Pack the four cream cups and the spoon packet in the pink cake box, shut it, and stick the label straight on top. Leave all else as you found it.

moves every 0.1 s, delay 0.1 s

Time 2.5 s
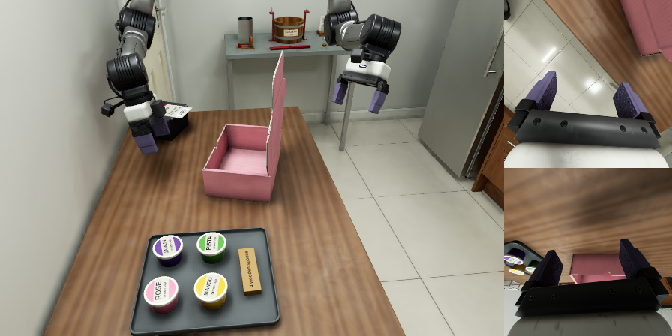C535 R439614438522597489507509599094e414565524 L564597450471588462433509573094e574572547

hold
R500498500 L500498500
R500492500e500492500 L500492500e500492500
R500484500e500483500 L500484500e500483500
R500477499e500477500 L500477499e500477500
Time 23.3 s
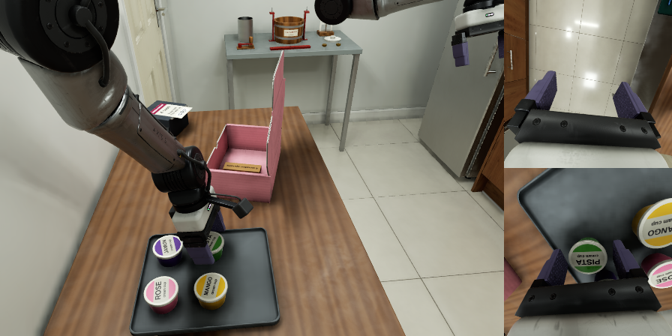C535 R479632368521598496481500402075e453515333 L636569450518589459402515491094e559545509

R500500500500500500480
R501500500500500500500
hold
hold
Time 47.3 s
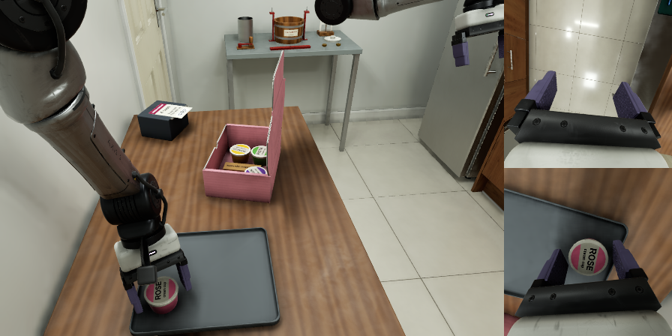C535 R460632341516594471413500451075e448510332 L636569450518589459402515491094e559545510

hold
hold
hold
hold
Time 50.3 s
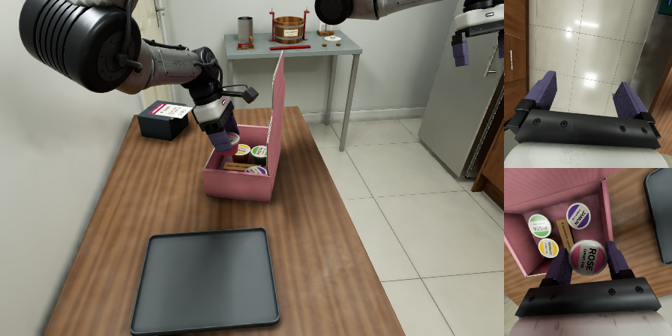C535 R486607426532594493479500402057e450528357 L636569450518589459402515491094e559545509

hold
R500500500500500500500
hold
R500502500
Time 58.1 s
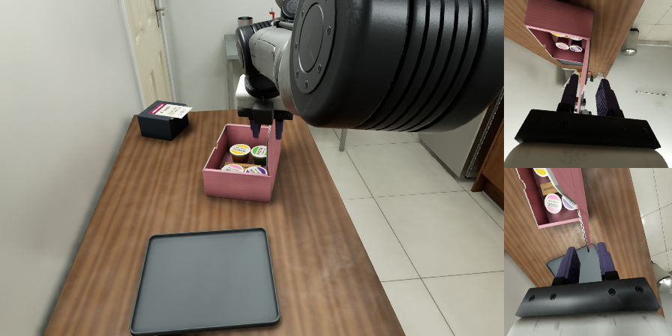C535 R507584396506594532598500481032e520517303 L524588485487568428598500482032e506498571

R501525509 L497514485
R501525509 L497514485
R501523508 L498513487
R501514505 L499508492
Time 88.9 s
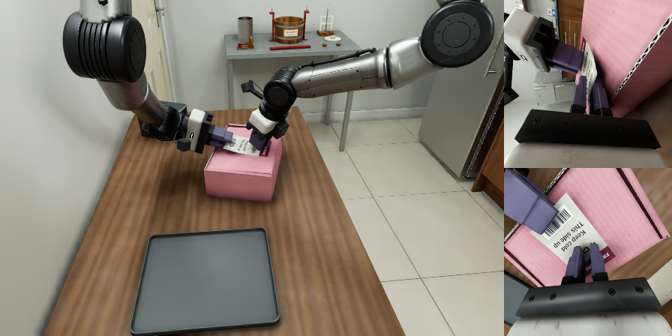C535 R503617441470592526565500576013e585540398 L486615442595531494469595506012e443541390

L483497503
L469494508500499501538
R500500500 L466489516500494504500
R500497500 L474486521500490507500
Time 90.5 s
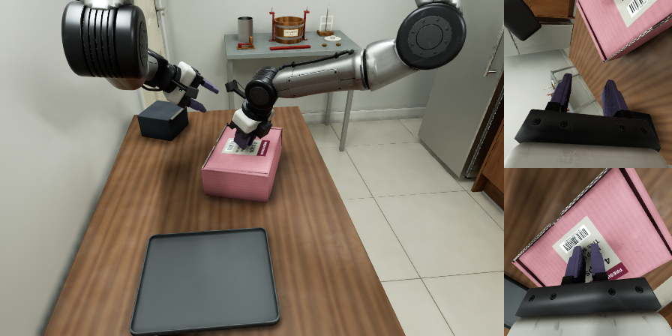C535 R493617443470592527566500575013e575542400 L471598467570562537441578480050e449535377

R500498501
R498493501
R488491503
R477494504e482502506
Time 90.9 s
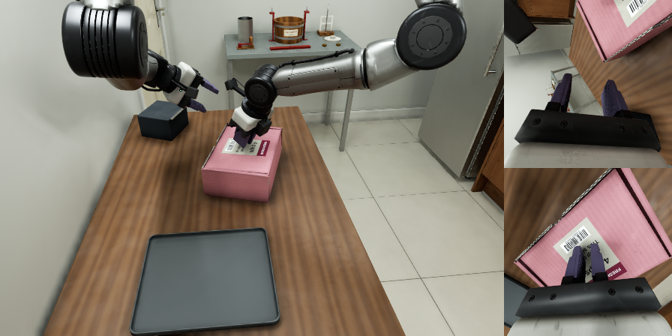C535 R493615443470592527566500575013e575542400 L471598468570561537441579480050e449535377

R475501504e479503509
R483506504
R493510501
R497509501
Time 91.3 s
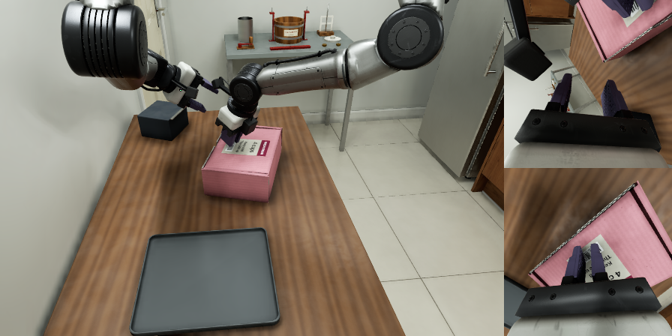C535 R484616445470592526566500575013e568543402 L471598467570561537441579480050e449535377

R500506500
hold
L500500501
hold
R501502500500500500540
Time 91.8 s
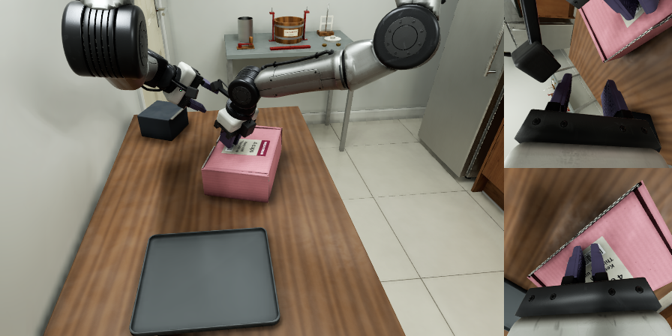C535 R484617445470592527566500575013e567543403 L471598468570561537441579480050e449535377

R501490498500500500540
R501476494500500500540
R502466484500500500540
R503465475500500500540
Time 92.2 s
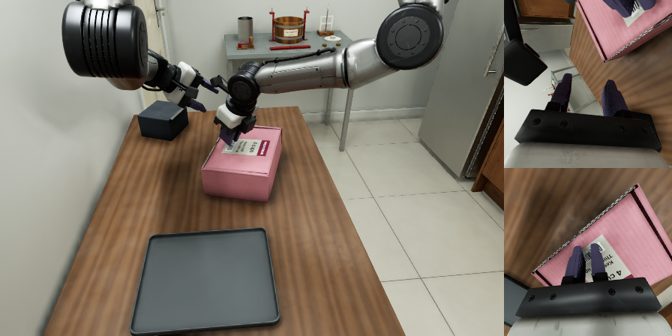C535 R484613444470592527566499575017e568542401 L471598468570561537441579480050e449535377

R504466469500500501534
R504467468
R504470470500500500500
R503475475
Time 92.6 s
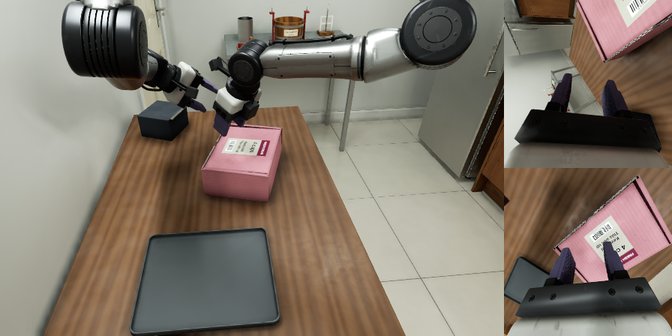C535 R485599432470591527566500575053e573537389 L471598468570561537441579480050e449535377

R502486486
hold
hold
hold
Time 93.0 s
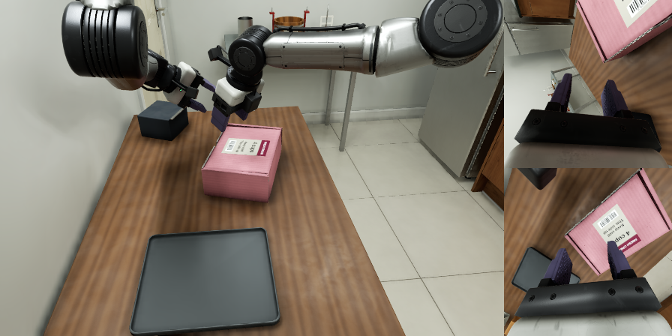C535 R486592425470592526566500575060e575534383 L471598468570561537441579480050e449535377

R500500500
hold
hold
hold
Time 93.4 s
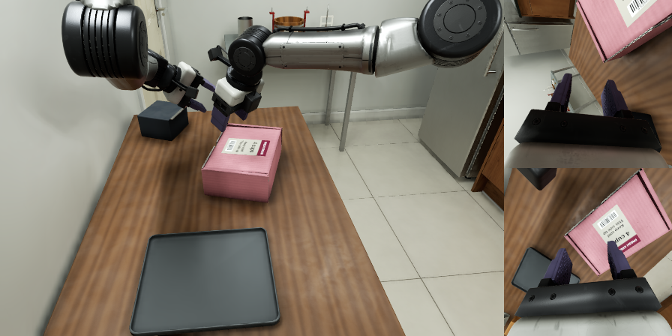C535 R486592425470592527566500575060e575534383 L471598468570561537441579480050e449535377

hold
hold
hold
hold
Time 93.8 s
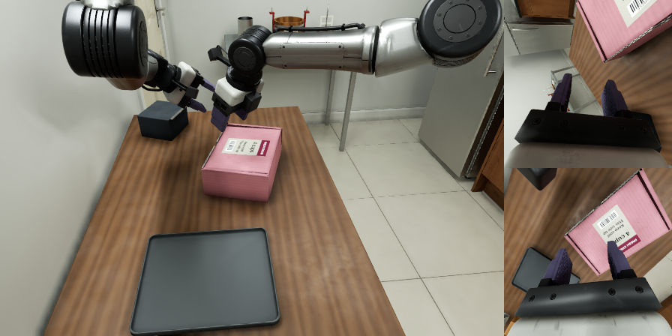C535 R486592425470592527566500575060e575534383 L471598468570561537441579480050e449535377

done
